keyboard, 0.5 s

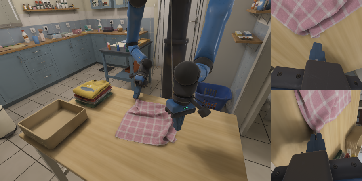R -23 458 664, -34 67 -66, -31 -74 -59, 3. L 144 401 365, -2 100 -4, 95 3 32, 0. Base. Camera 1284, -3 53 85, 100 5 0

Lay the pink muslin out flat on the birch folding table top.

L> d6 f12 w21 i1 q16 z40
